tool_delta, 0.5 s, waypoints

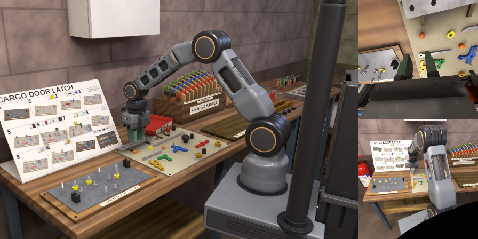R -149 481 1159, -1 100 0, 65 1 76, 30. Base. Camera 562, 1 33 94, 100 -3 0

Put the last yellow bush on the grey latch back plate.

R513586521499500500500 B500500500
